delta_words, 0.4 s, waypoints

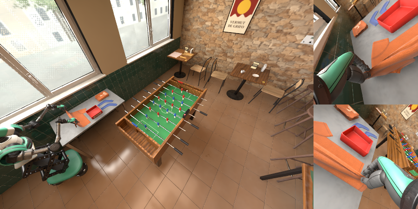R -1309 1295 855, 1 100 1, 64 -1 77, 0, tips 15 34 124, 21 49 125, 5 50 126, -12 47 121, -28 88 110. L -1628 1297 1116, 0 100 1, -64 1 -77, 1, tips 16 -35 125, 21 -50 126, 9 -51 125, -12 -47 122, -28 -49 109. Base. Camera 1436, -4 74 67, 100 6 0

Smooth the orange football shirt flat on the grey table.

R left 21 down 30 near 25 tipaway 0 close 1t505542477i496476487m500487493l500501499 L left 21 down 30 near 26 tipaway 0 close 1t505456475i497524488m497512494r500500500l500500500 B500500500
